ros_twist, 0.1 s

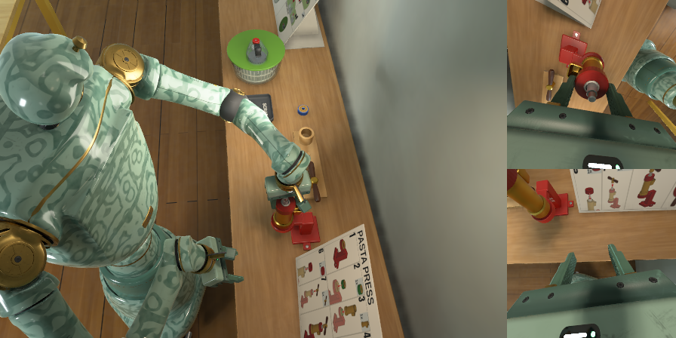R 403 -57 176, 50 26 -82, 46 -89 0, 60. L 494 139 217, 0 0 -100, -91 -42 0, 57. Camera 533 -356 1198, -13 50 -85, 97 24 -1

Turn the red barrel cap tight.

right_twist: {linear: {x: 0.000, y: 0.000, z: 0.000}, angular: {x: 0.00, y: 0.00, z: 0.00}}
right_gripper: {position: 0.060}
left_twist: {linear: {x: 0.000, y: 0.000, z: 0.000}, angular: {x: 0.00, y: 0.00, z: 0.00}}
left_gripper: {position: 0.047}
